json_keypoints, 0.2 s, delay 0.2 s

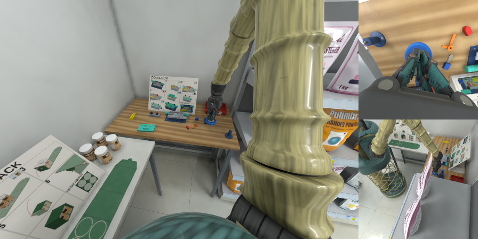R 582 -577 102, -1 0 -100, 93 37 -1, 7. Base. Head -31 38. Camera 124 -46 602, 68 -40 -62, -51 -86 0
{"arm": {"points": [582.9, -577.5, 222.4, 569.8, -582.3, 102.5, 594.6, -572.4, 102.3]}, "base": [0.0, 0.0, 0.000], "head": [-0.532, 0.663]}

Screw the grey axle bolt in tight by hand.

{"arm": {"points": [582.9, -577.0, 222.8, 573.3, -571.6, 102.8, 590.4, -582.2, 102.7]}, "head": [-0.531, 0.663]}
